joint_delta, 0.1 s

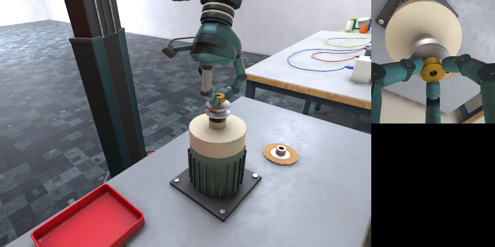R joints 42 45 53 -25 -83 -121, 472 -376 999, 3 19 -98, 18 96 20, 26, tips 0 -22 152, 18 11 152, -18 11 152. Torso joints 819. Base. Camera 568 -851 1224, -30 80 -53, 94 32 -5

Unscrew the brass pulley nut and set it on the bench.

R510475552613581188485t500511496i488491493m512491494 B500500500
